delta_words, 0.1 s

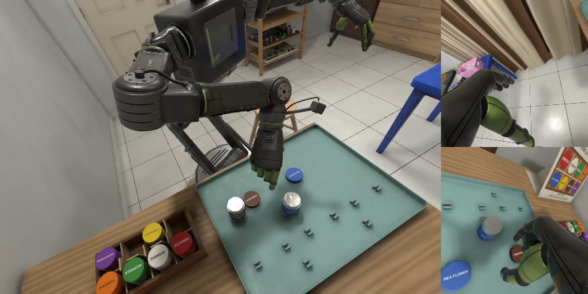R 66 480 319, 0 100 1, -27 1 -96, 36, tips 15 12 124, 15 82 126, 6 44 74, -10 41 66, -21 39 60. L 403 362 764, 0 100 0, -78 0 63, 96, tips 15 12 123, 21 -106 124, 4 -106 125, -13 -107 122, -28 -104 102. Base. Camera 570, -12 73 68, 99 17 0

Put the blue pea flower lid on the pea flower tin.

R right 43 down 3 away 26 tipaway 0 open 1t499500500i500500500m500500500l500500500 L right 0 B500500500
